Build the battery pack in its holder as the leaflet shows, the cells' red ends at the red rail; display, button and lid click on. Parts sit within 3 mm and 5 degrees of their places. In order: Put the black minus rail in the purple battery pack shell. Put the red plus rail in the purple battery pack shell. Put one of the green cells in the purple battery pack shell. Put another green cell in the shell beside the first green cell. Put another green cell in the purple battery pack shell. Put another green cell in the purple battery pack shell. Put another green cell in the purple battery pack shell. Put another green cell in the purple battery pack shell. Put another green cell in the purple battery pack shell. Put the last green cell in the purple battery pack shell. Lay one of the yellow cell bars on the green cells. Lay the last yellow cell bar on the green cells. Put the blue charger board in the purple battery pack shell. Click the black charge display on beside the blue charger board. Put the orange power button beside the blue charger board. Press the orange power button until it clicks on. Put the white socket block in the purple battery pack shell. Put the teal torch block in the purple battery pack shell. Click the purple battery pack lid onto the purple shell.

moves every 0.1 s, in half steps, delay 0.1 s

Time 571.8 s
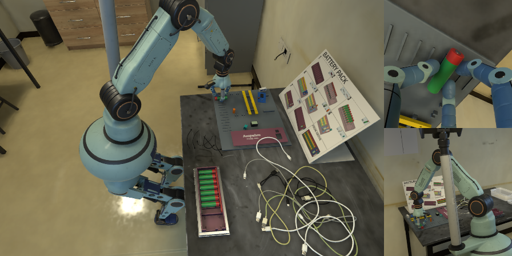C550 R521716479500600500492500600022t500480646i515510645m485510645e480586442

R499462496500504500500
R497440485500510500500
R496430464502522499500
R491442436502538499500i499496499m500496499
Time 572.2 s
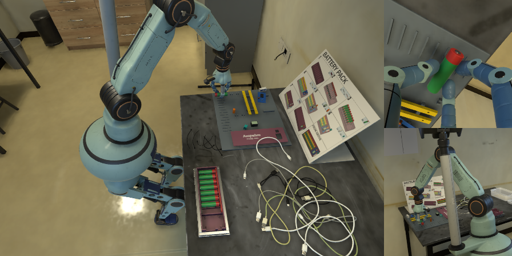C550 R521706477501600500497500600022t500479647i515510645m485510645e476582439

R489460407502554499500
R486482385502566499500
R484494371503576501500
R483500370503580501500i500495499
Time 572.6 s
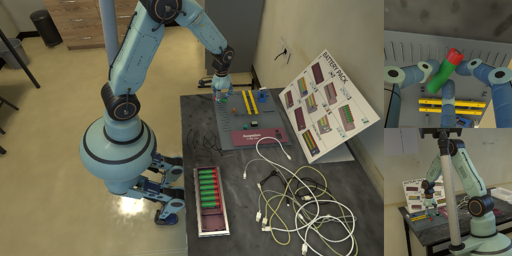C550 R518699452502600502546497589022t500479647i515510645m485510645e467571424

R484500367503580501500
R483500365503580501500
R484500367503580501500i496498499m503497499
R484500364503580501500
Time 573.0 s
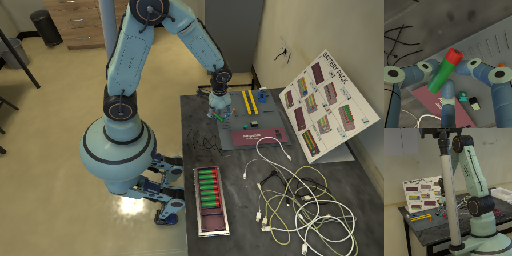C550 R515699427503600504584495553022t500479647i516509645m485509645e462567416

R482500363503580501500
R484500367504578502500
R484500364504580502500i499496498m503497498
R486502366504580502500
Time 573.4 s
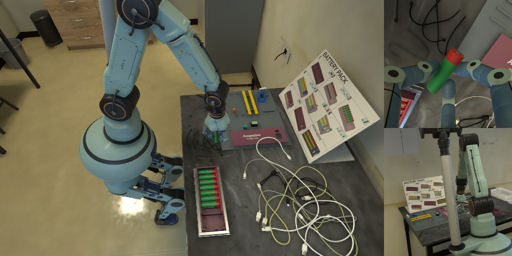C550 R512699398505600506600495496021t500479647i514510645m485510645e459566407

R484502367504580502500
R484500367505578504500
R484500364505578504500
R484502364505580504500i497497499m502497499
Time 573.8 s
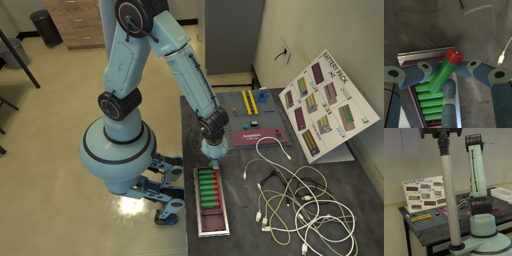C550 R508699369507599508580499440021t500479647i514510645m486510645e461567398

R485504368508578504500
R485506368508576504500
R486514380505570504500
R489526404505556504500
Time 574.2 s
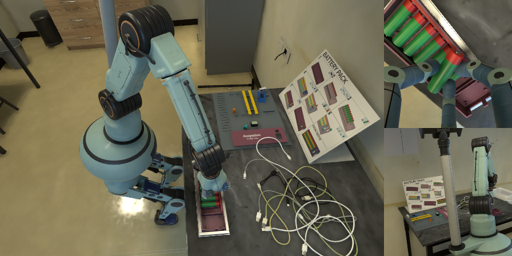C550 R505700341509599509534506406020t500480647i514510645m486510645e464572384

R493534431504540502500
R495530460501522502500
R499518484498510501500
hold
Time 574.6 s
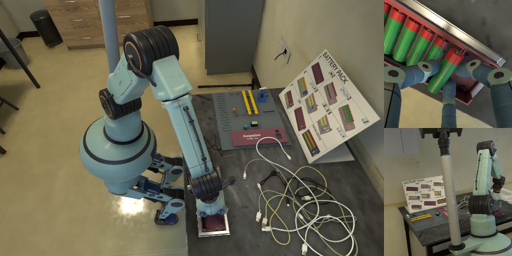C550 R503706328510599510509509401020t500480647i514510645m486510645e467579372

hold
R500500500
hold
R500504500
R500514500
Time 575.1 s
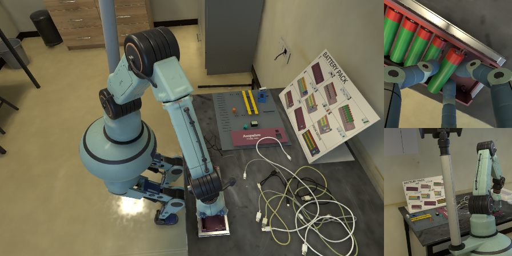C550 R503706328510599509508508401020t500480647i514510645m486510645e468579371

R498518501
R496512501
R496508501501500504500
R500508500500500514500
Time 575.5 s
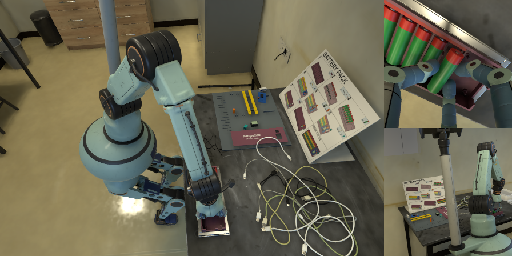C550 R503709328509599509508508401020t500480647i514510645m486510645e468581370

R504506499499500520500
hold
R500502500
hold
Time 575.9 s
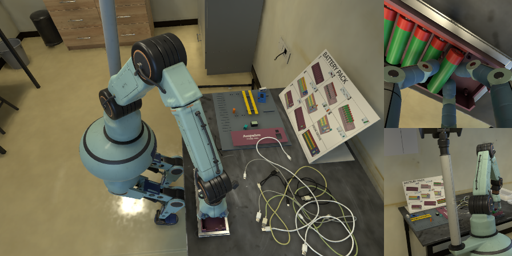C550 R503710328500600509507509401020t500480647i513510645m486510645e471583370

hold
Rt500503499i499498500m501498500
Rt500501500i500499500m500499500
Rt500498500i502501500m498501500
Rt500497500i503502500m497502500
